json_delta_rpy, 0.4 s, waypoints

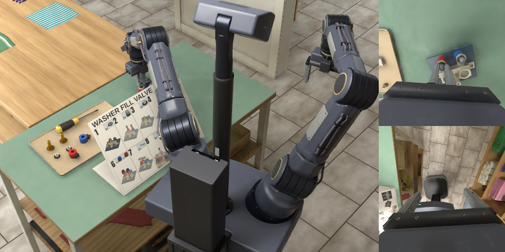R 418 -152 364, 0 0 -100, 0 -100 0, 110. L 423 630 71, 0 0 -100, 95 -32 0, 13. Base. Camera -909 -441 1383, 62 39 -68, 51 -86 -2

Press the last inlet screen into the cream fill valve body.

{"right": {"position": {"x": 0.1, "y": -0.2, "z": -0.1}, "rotation": {"roll": 0.1, "pitch": -0.1, "yaw": 0.0}}, "left": {"position": {"x": -0.5, "y": 0.4, "z": -7.6}, "rotation": {"roll": -0.1, "pitch": 0.1, "yaw": -12.7}, "grip": 0.00}, "base": {"forward": 0.0, "left": 0.1, "turn_left": 0.0}}
